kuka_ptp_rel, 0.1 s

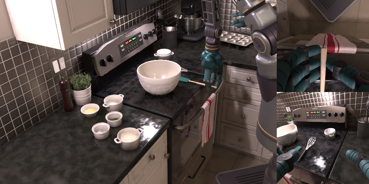R joints 18 41 3 106 68 59 -46, 719 -33 276, 24 93 -28, 94 -30 -17, 122, tips 0 -77 232, 37 165 206, 0 74 234, -37 165 206. L joints 8 32 -9 139 -75 14 16, 428 278 15, 1 -2 -100, -73 69 -2, 11, tips 0 22 232, 37 -17 235, 0 -18 235, -37 -18 235. Torso joints 231. Camera -1053 1001 921, 85 -15 -50, -21 -98 -6

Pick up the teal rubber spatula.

R: GRIP(122.4)
L: PTP_REL {A1 -0.99, A2 0.07, A3 -0.82, A4 0.50, A5 -1.25, A6 -0.50, A7 1.66}
L: GRIP(0.0)
